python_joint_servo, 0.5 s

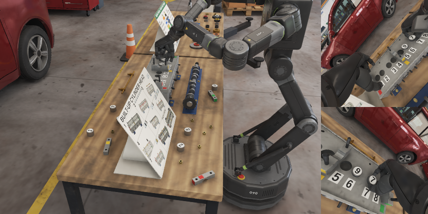R joints 91 10 -118 71 60 -51 82, 606 -22 132, 0 0 -100, 100 -1 0, 16, tips 16 24 124, 16 66 125, 7 45 63, -10 43 56, -22 42 51. L joints 70 47 -64 96 60 -68 28, 561 217 243, 0 0 -100, -95 30 0, 40, tips 15 -8 124, 15 -84 126, 6 -43 74, -10 -40 66, -22 -39 59. Torso joints 374. Base. Camera 332 1588 860, 15 -82 -55, -99 -17 -1
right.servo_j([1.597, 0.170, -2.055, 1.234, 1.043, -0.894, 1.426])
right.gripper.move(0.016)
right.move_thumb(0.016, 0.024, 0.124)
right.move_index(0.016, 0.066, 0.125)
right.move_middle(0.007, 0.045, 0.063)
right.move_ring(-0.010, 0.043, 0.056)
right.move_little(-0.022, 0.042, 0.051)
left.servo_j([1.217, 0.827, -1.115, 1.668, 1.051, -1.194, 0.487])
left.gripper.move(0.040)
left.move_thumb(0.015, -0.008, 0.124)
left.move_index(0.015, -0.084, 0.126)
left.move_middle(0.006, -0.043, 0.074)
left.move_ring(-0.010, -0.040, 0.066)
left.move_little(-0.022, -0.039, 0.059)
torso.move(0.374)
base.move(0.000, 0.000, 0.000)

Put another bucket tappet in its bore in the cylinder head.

right.servo_j([1.596, 0.169, -2.055, 1.231, 1.046, -0.891, 1.417])
right.gripper.move(0.019)
right.move_thumb(0.016, 0.022, 0.125)
right.move_index(0.016, 0.068, 0.126)
right.move_middle(0.007, 0.045, 0.062)
right.move_little(-0.021, 0.041, 0.051)
left.servo_j([1.180, 0.909, -1.100, 1.748, 0.949, -1.251, 0.706])
left.gripper.move(0.041)
left.move_thumb(0.015, -0.009, 0.124)
left.move_index(0.015, -0.085, 0.126)
left.move_ring(-0.010, -0.041, 0.066)
left.move_little(-0.021, -0.039, 0.059)
